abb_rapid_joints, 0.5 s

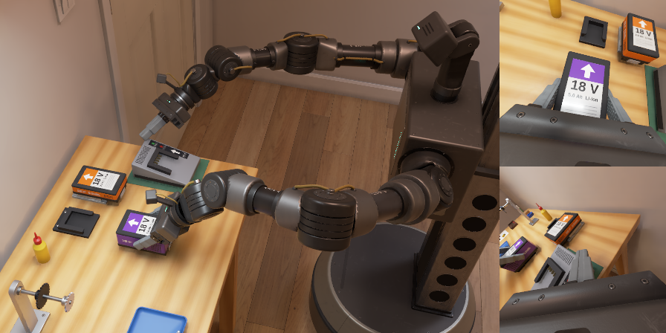R joints 91 -8 -80 36 -33 4 -85, 788 162 866, 55 72 -43, 70 -67 -23, 0. L joints -47 131 36 94 -35 -4 134, 685 448 843, 69 0 -72, 0 -100 0, 75. Torso joints 466. Camera 288 1260 1983, 13 -68 -72, -97 -23 4
T_ROB_R: MoveAbsJ [91.3,-8.0,-79.9,35.9,-33.2,4.4,-85.2], vmax, fine, tool0;
T_ROB_R: g_MoveTo 0.0;
T_ROB_L: MoveAbsJ [-46.9,131.4,35.8,94.3,-35.5,-4.0,134.0], vmax, fine, tool0;
T_ROB_L: g_MoveTo 74.8;
Set_torso [466.4];

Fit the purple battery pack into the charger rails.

T_ROB_R: MoveAbsJ [91.3,-7.9,-79.9,36.3,-33.8,4.4,-85.1], vmax, fine, tool0;
T_ROB_L: MoveAbsJ [-43.2,132.4,36.7,97.0,-38.2,-4.2,136.5], vmax, fine, tool0;
T_ROB_L: g_MoveTo 64.8;
